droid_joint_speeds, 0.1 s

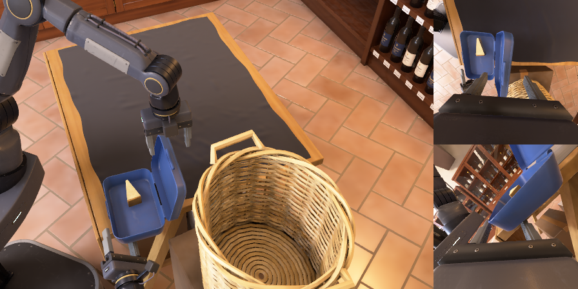R joints 4 101 26 48 26 87 -87, 422 137 10, -65 76 0, 56 47 -68, 66. L joints 4 26 -2 83 -20 70 -49, 506 312 225, 0 0 -100, 77 64 0, 80. Torso joints 511. Camera 883 -333 1067, -24 62 -75, 93 37 0

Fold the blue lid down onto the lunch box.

[0.00, 0.00, 0.00, 0.00, 0.00, 0.00, 0.00, 0.69, 0.09, 0.17, -0.03, 0.20, -0.03, -0.39, 0.02, 0.27, 0.000]
